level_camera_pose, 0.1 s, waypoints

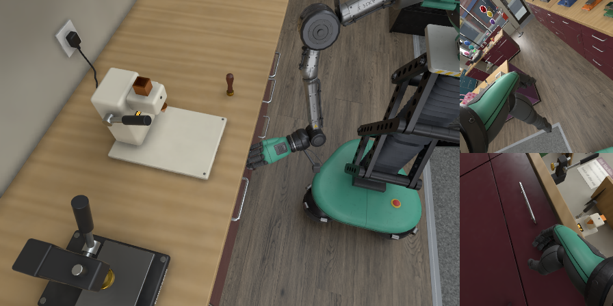R 67 883 475, -64 75 16, -68 -47 -56, 30, tips 15 25 124, 21 69 125, 4 69 125, -12 68 121, -27 70 109. L 545 290 93, 0 100 0, 25 0 97, 96, tips 15 12 123, 21 -106 124, 4 -106 125, -13 -107 122, -28 -104 102. Camera 937, -1 87 50, 100 2 0
R517721369436575516432453444030t500500500i500500500m500500500r500500500l500500500 L636573273500600500525500597096t500500500i500500500m500500500r500500500l500500500

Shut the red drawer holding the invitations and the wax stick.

R520720368436575516431454444052t500488500i500512500m500513500r499518500l498517500
